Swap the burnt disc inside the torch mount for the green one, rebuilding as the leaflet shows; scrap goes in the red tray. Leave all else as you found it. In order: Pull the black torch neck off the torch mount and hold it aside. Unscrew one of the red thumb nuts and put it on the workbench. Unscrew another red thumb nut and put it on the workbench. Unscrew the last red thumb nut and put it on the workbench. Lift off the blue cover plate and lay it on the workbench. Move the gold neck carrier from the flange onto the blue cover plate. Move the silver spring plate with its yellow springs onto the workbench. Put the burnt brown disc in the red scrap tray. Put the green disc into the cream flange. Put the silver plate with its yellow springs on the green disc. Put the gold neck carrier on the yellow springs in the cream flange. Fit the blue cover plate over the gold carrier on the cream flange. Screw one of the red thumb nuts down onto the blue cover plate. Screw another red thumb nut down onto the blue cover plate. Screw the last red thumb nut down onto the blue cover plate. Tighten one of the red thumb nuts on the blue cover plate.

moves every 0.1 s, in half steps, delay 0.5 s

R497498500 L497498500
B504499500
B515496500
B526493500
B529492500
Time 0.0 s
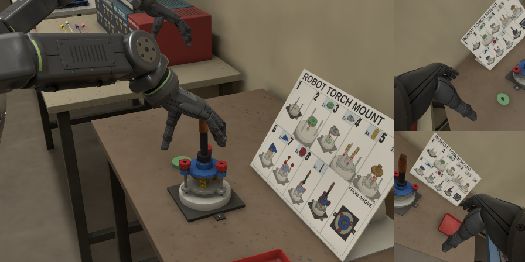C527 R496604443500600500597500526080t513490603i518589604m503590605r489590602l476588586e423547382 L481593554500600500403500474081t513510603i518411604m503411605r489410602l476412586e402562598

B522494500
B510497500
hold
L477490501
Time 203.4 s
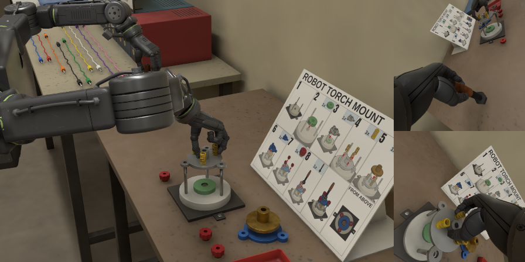C527 R505644503506599490590499544037t513511605i521560605m505562606r492535547l482535543e477576425 L460630600500600500410500543015t513476604i518447606m504450605r490455602l477454592e366590614

hold
hold
R498498499
R498500499
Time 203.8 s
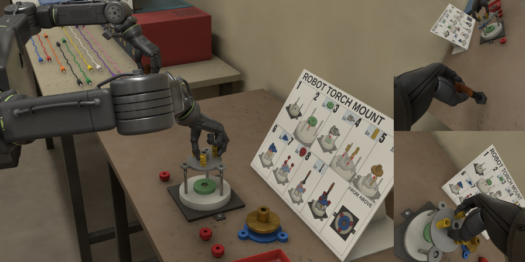C527 R505645503506599490590499543037t513511605i521560605m505562605r492535547l482535543e477577425 L460630600500600500410500543015t513476604i518447606m504450605r490455602l477454592e366590614

R497504498
R498508496
R498510496
R498512496
R497512498
R497512498
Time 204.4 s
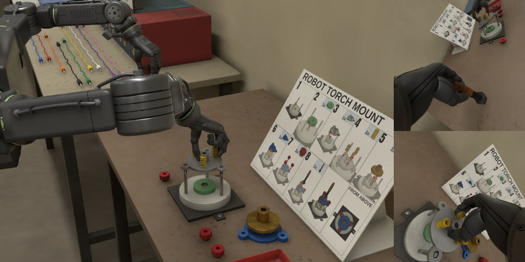C527 R505645503506599490590499543037t513511605i521560605m505562606r492535547l482535543e477577425 L460630600500600500410500543015t513476604i518447606m504450605r490455602l477454592e366590614

R498510499
R500510497
R500512497502500501500
R497512498
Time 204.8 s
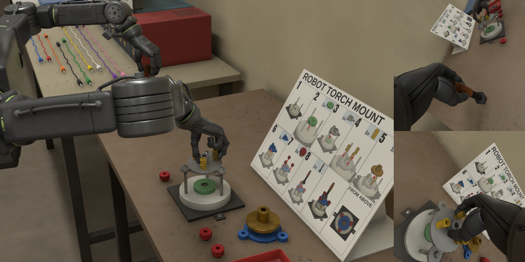C527 R505647503506599490590499543037t513511605i521560605m505562605r492535547l482535543e477578425 L460629600500600500410500543015t513476604i518447606m504450605r490455602l477454592e366590614

R497512498
R497510498
R500510497
R500510497
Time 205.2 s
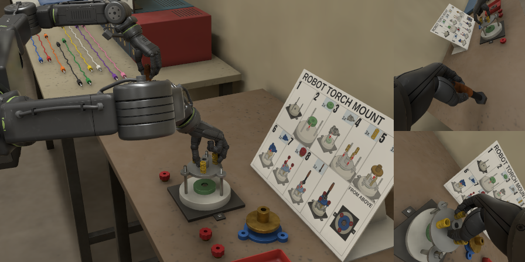C527 R505650503506599490590499543037t513511605i521560605m505562606r492535547l482535543e477580425 L460630600500600500410500543015t513476604i518447606m504450605r490455602l477454592e366590614

R498512499
R497512498
R497512498
R498510496
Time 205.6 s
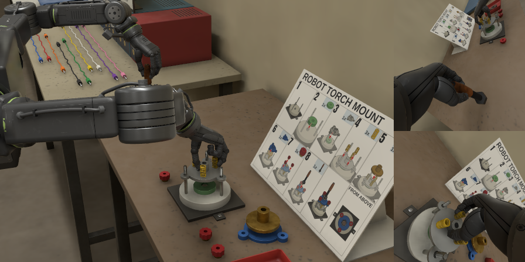C527 R505652503505599490590499543037t513511605i521560605m505562606r492535547l482535543e478582426 L460629600500600500410500543015t513476604i518447606m503450605r490455602l477454592e366590614

R500510497e501502508
R500512497
R498512499m500490496r500501499
R497512498
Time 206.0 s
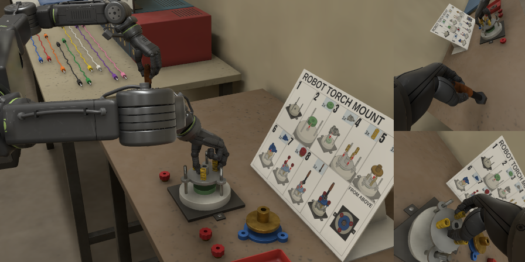C527 R505655503505599490590499543037t513511605i521560605m505562605r492535547l482535543e478583426 L460630600500600500410500543015t513476604i518447606m503450605r490455602l477454592e366590614

R497510498
R497508498
R497506498
R498506499
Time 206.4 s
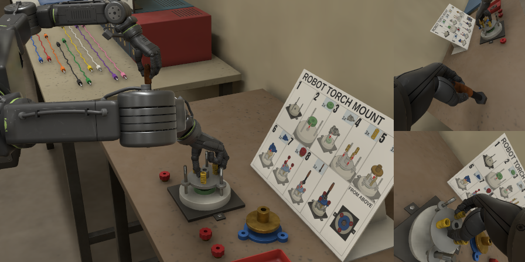C527 R505657503505599490590499543037t513511605i521560605m505562605r492535547l482535543e478584427 L460629600500600500410500543015t513476604i518447606m504450605r490455602l477454592e366589614

R500504497
R500502497
hold
hold
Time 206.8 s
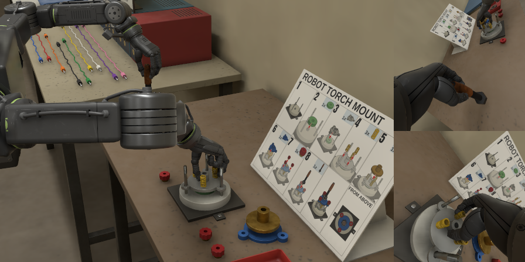C527 R505660503505599491590499543037t513511605i521560605m505562605r492536547l482535543e478586427 L460630600500600500410500543015t513476604i518447606m503450605r490455602l477454592e366589614

R497502498t500509499i499496499m500495499
Rt501500500i500500501m500499500
Rt500499500i500501500m500501500
R498500496t500499500i500501500m500501500
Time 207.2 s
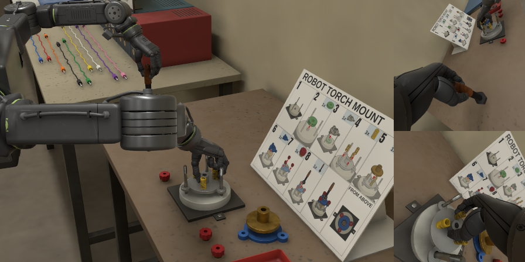C527 R505661503505599491590499543037t513511605i521560605m505562605r492536547l482535543e478586427 L460629600500600500410500543015t513476604i518447606m504450605r490455602l477454592e366589614

R500498497t500498500i500502500m500502500
R500496497t500497500i500503500m500502500
Rt500493500i499512499m500510500r500499503l500499501
R497492498t500495500l501498503
R497480498t500498500r500498506l500499504
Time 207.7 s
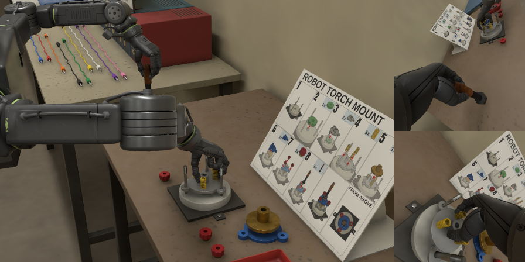C527 R505661503505599491590499543040t513510605i521561606m505563605r492536547l482535543e478586427 L460630600500600500410500543015t513476604i518447606m504450605r490455602l477454592e366589614

R498464499i500502500r500499504l500499503
R500444497r500500502
R500430497r500500502l500500501e494458491
R502424491l500500501e491450488
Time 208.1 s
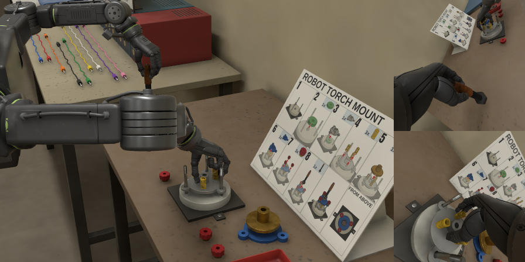C527 R505661503505599490590499543052t513505605i521570605m505570605r492535548l482534544e478586427 L460630600500600500410500543015t513476604i518447606m504450605r490455602l477454592e366589614

R509428484500498500500l500500501e490456480
R528454461502488501500r500500502l500500501
R549482440505476504500l500500501
R565508419505468506500l501500502
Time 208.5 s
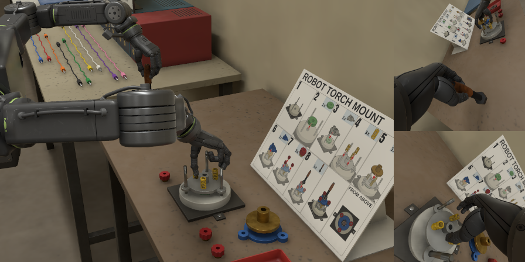C527 R505655503505599491590499544057t513504605i520574605m505574605r492534553l482533547e478584426 L460630600500600500410500543015t513476604i518447606m503450605r490455602l477454592e366589614

R572520412505466506500
R575524408506464505500e478522432
R575524411506466505500e480520446
R572524412508466503500e485524459
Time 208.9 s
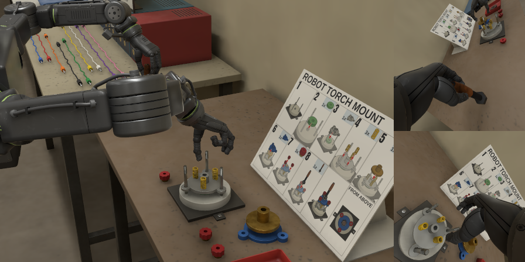C527 R507643501506599491589499546057t513504605i520574605m505574605r492534554l482533548e476576422 L460629600500600500410500543015t513476604i518447606m504450605r490455602l477454592e366589614

R568524418508468503500
R554528433506474502500
R538532451503480502500
R521536471
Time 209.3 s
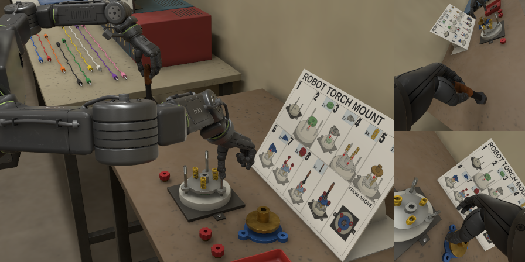C527 R521647485503600496576501565057t513504605i520574605m505574605r492534556l483533550e472580407 L460629599500600500410500543015t513476604i518447606m504450605r490455602l477454592e366589614

R509536484
R502524494
hold
R498502499
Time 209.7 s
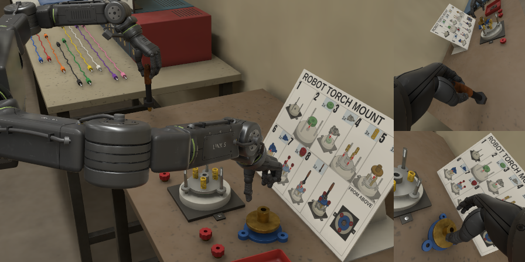C527 R532652472500600500563500578057t513504605i520574605m505574605r492534556l483533550e470585400 L460629599500600500410500543015t513476604i518447606m503450605r490455602l477454592e366590614

hold
hold
hold
hold
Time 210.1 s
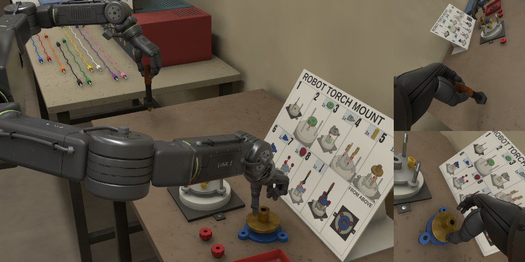C527 R534657469500600500560500580057t513504605i520574605m505574605r492534556l483533550e470590401 L460629599500600500410500543015t513476604i518447606m504450605r490455602l477454592e366590614

R497500500
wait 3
R498508499t500502500i500497500m500497500
R498516499t500504500i500494500m500495500
R498524499t500504500
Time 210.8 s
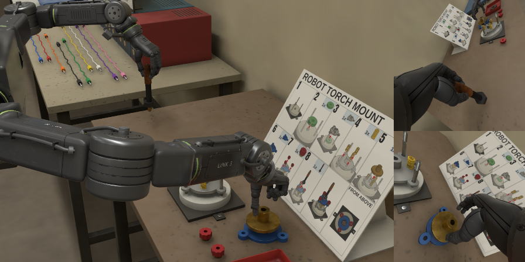C527 R534658469500600500561500580057t513504605i520574605m505574605r492534556l483533550e470590401 L460629599500600500410500543015t513476604i518447606m504450605r490455602l477454592e366590614

R498524499t500504500i500495500m500495500
R497524498t500504500i500495500m500495500
R497522498t500504500i500495500m500495500
Rt499504500i500495500m500495500
R498506499t499504500i500495500m501495500
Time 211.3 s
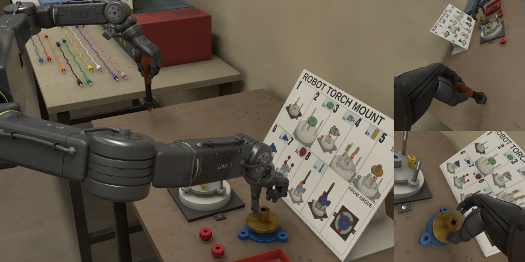C527 R534659469500600500560500580053t513506605i520571605m505572605r492534556l483533550e470591401 L460629599500600500410500543015t513476604i518447606m504450605r490455602l477454592e366590614

Rt500504500i500495500m501495500
Rt500505500i500495500m500495500
Rt500505500i500495500m500495500
Rt500505500i500495500m500495500
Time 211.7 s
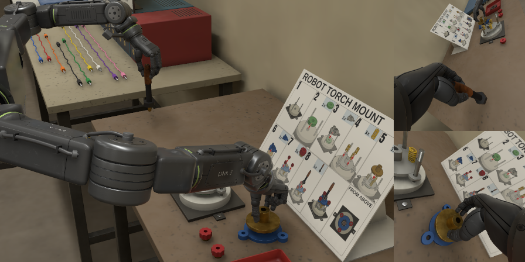C527 R534663469500600500560500580042t513510605i520565605m505565605r492534556l483533550e471593402 L460629599500600500410500543015t513476604i518447606m503450605r490455602l477454592e366590614

Rt500505500i500495500m500495500
Rt500505500i499500500m500495500
Rt500505499i499498499m500498499
Rt501513497i499494498m500495498r500500498l500500498
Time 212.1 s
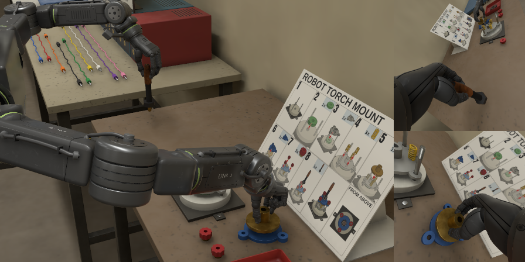C527 R534664469500600500560500580031t513515605i520558605m506559605r492534556l483533550e471594402 L460629600500600500410500543015t513476604i518447606m504450605r490455602l477454592e366590614

Rt502519494i499490497m499492496
Rt502515496i499492498m499493497r500500497l500500498
Rt502515496i499491498m499492497l500500498
Rm500492497r500500498
Rr500500498l501500498
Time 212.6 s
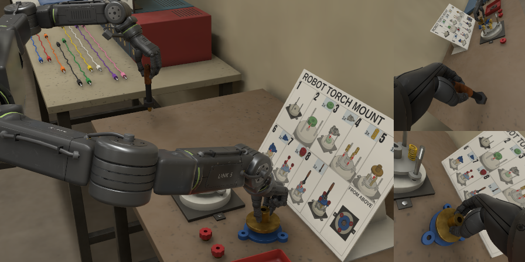C527 R534664469500600500560500580022t512520605i520555605m506555605r492534555l482533549e471594402 L460629599500600500410500543015t513476604i518447606m504450605r490455602l477454592e366590614

hold
Rr499500498l500500498
hold
R497492498r500500498l500500498
R497484498
R498476499
R498472499t502518495i498490497r500501499l500501499
R497472500t502520494i497489496m500491496e502486501
R497468500t502522493i497488496e500484500
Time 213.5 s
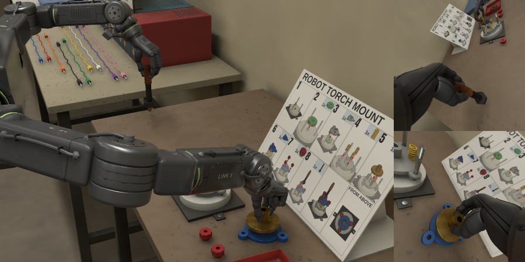C527 R534664469500600500560500580021t512521604i521554605m505554605r491534550l482533545e471594402 L460629599500600500410500543015t513476604i518447606m504450605r490455602l477454592e366590614

R494462501r499501499l500501499e500480500
R489454505e496476495
R479446515e496474495
R467442528e497468498
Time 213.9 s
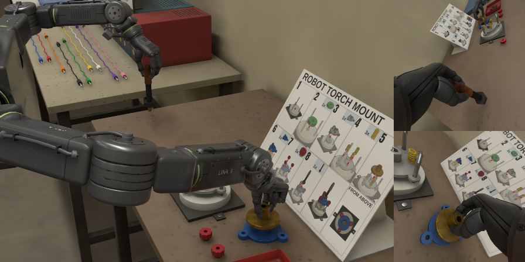C527 R534661469500600500560500580021t513521604i521554606m505554605r492534548l482534543e471592401 L460629599500600500410500543015t513476604i518447606m504450605r490455602l477454592e366590614

R454440543e499462504
R444440553e500460507
R439440559e502460514
R437440558e503462517
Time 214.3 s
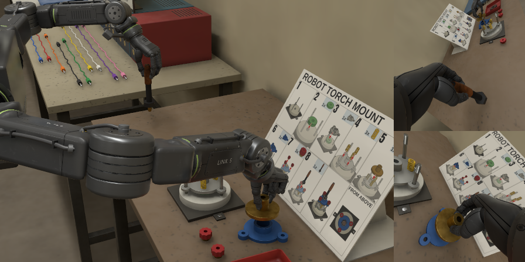C527 R534655470500600500560500580020t513521605i520554605m506553605r491535547l482535543e470589401 L460630599500600500410500543015t513476604i518447606m504450605r490455602l477454592e366589614

R437440558e503462520 Lt501486496i499514494
R435442559e503464522
R432450562e506466529
R431464563e508470536
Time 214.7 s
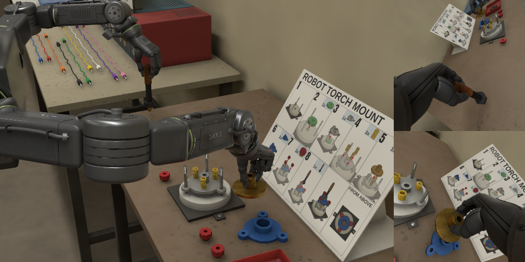C527 R526645478500600500561500580020t513521605i520554605m506553605r491535547l482535542e469582400 L460629599500600500410500543015t513476604i518447606m504450605r490455602l477454592e366590614

R435480561e510476540
R444498553e512486538
R458518536
R473534523
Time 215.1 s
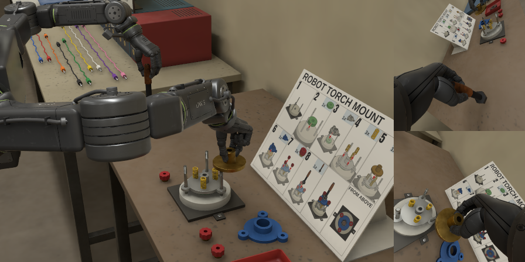C527 R515635489500600500561500580020t513521604i520554605m506553605r491535547l482535542e470575403 L460629600500600500410500543015t512476604i518448606m504450605r490455602l477454592e366589614

R486540509
R493538502
R497536498 Lt503486496i499514495
R497534498
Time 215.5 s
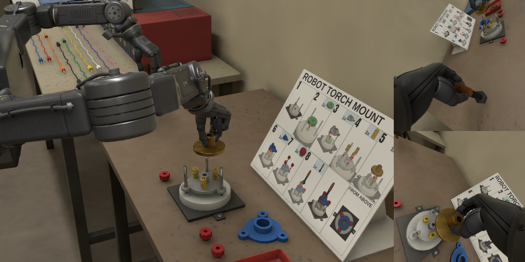C527 R504633500500600500561500580020t513521604i520554605m506553605r491535547l482535542e471571409 L460630600500600500410500543015t512476604i518448606m503450605r490455602l477454592e366590614

R497532498
R497528498
R498516496
R498506496
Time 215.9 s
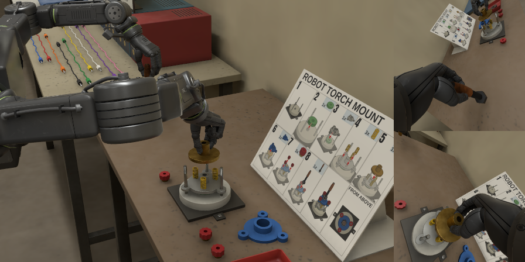C527 R502639502500600500561500580020t513521604i520554605m506553605r491535547l482535542e473574412 L460630600500600500410500543015t512476604i518448606m503450605r490455602l477454592e366590614

hold
hold
hold
R500496497503500500500
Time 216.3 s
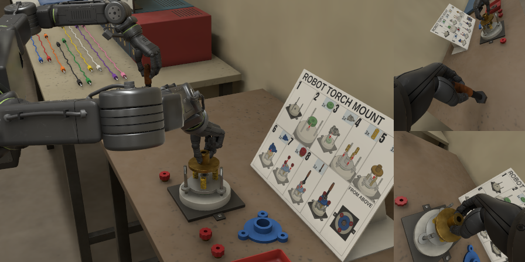C527 R502646502500600500560500580020t513521604i520554605m506553605r491535547l482535542e474577413 L460630600500600500410500543015t513476604i518448606m504450605r490455602l477454592e366590614

R500496497506500499500
R501498496
R500500497
R500502497e500498503
R497504498502500501500e500498503
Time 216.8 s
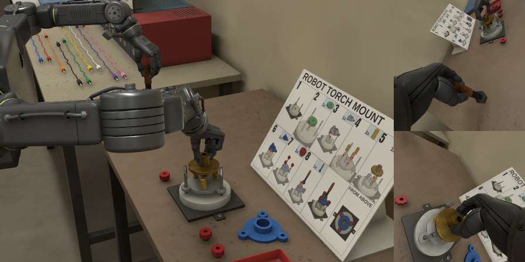C527 R502647502500600500560500580020t513521604i520554605m506553605r491535547l482535542e474578413 L460630600500600500410500543015t513476604i518448606m504450605r490455602l477454592e366590614

R497504498
R497506498
R498508496
R498508496
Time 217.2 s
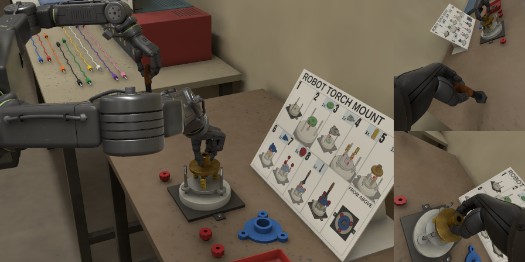C527 R502648502500600502560498580020t513521604i520554605m506553605r491535547l482535542e474579412 L460629600500600500410500543015t513476604i518448606m504450605r490455602l477454592e366590614

hold
hold
hold
hold
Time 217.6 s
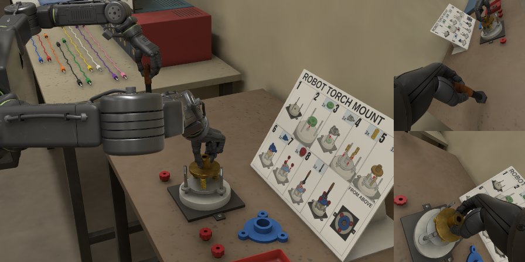C527 R502649502500600503560498580020t513521604i520554605m506553605r491535547l482535542e474579412 L460629600500600500410500543015t513476604i518448606m504450605r490455602l477454592e366590614

hold
hold
R498498496
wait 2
R498502496t500511497i499494498m500495498
Rt500499500i500499500m500499500
Ri500501500m500501500
R498500496t500499500i500501500m500502500
R497498498t500498500i500502500m500502500
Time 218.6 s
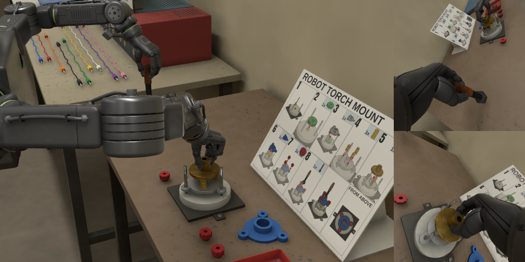C527 R502650502500600503560498580021t513521604i520555606m506554605r491535547l482535542e474580412 L460630600500600500410500543015t513476604i518448606m504450605r490455602l477454592e366590614

R497494498t500497500i500502500m500502500
R498480499t500493500i499509499m500509500r500499502l500499503
R501466496t500489500i500513500m500514500r500499505 Lt503485496i499513496
R511458485t500485500i500516500m500517500l500499505
R524462471i500513500m500513500l500499502
R544490450498498499500r500500502l500500501
R561518433l501500501e490506470
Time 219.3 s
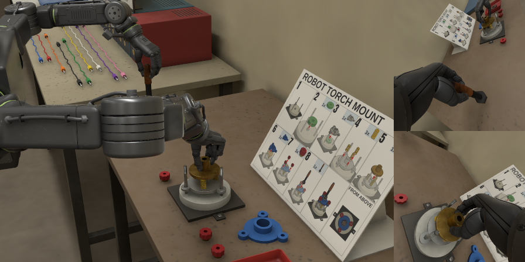C527 R502650502500600503560498580027t512518605i520558606m506557605r491535547l482535542e474580412 L460630600500600500410500543015t513476604i518448606m504450605r490455602l477454592e366590614

R571538423r500500502
R575544421l500500501
R575546421498500499500r500500502l500500501
R574546420l500500501
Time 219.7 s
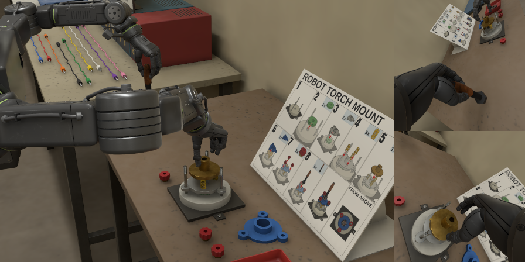C527 R504644500500600503560498580058t512503605i520575606m506574605r491534552l481533547e473577410 L460630600500600500410500543015t513476605i518447606m504450605r490455602l477454592e366590614

R571544423498498499500
R565542429498498499500l500500501
R551542443
R537542460498500499500
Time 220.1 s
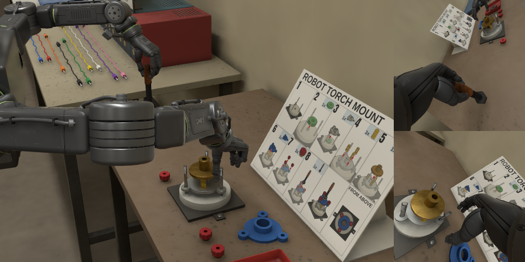C527 R516649488500600502560498580064t512501605i520578605m506577605r491534554l482533548e471580404 L460629600500600500410500543015t514476605i518447606m504450605r490455602l477454592e366589614

R519542477
R508538489
R502524494
R500510497e504500508
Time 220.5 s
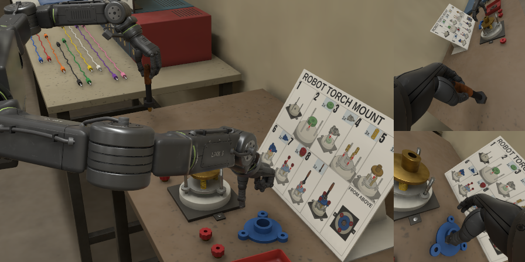C527 R529657474500600501559499581064t512501605i520578605m506577605r491534555l482533549e471588401 L460629599500600500410500543015t514476605i518447606m504450605r490455602l477454592e366590614

hold
hold
hold
hold
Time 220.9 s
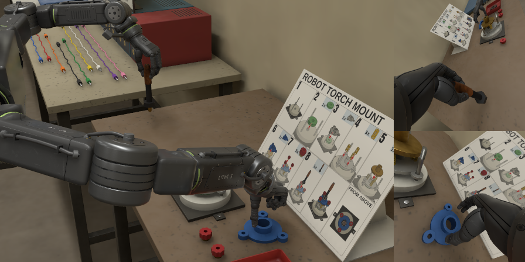C527 R534665469500600501559500581064t512501605i520578605m506577605r491534555l482533550e471594402 L460629599500600500410500543015t514476605i518447606m504450605r490455602l477454592e366590614

hold
hold
R497498500
hold
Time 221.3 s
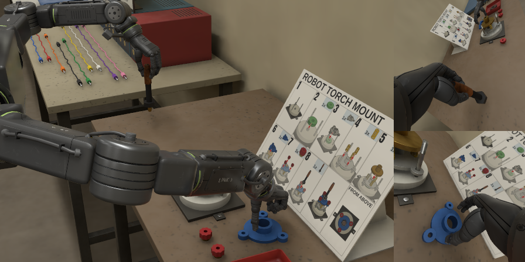C527 R535667469500600500559500581064t512501605i520578605m506577605r491534555l482533550e471593403 L460629600500600500410500543015t514476605i518447606m504450605r490455602l477454592e366589614

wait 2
R498504499t500503500i500498500m500497500
R498512499t500505500i500496500m500495500
R498518499i500496500
R498518499t500505500i500496500m500495500
R497516498t500505500i500496500m500495500
R496516499i500496500m500495500
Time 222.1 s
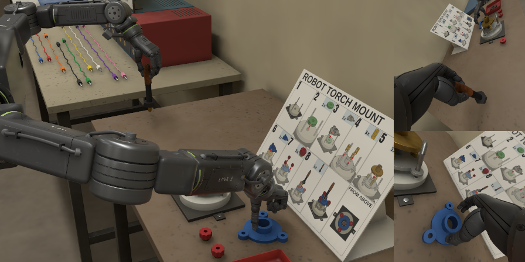C527 R534667469500600500559500581064t512501605i520578605m506577605r491534555l482533550e471593403 L460629600500600500410500543015t514476605i518447606m504450605r490455602l477454592e366589614

Rt500504500i500495500m500495500
R498504499t500504500i500495500m500495500
Rt500504500i500495500m500495500
Rt500504500i500495500m500495500 Lt501486496
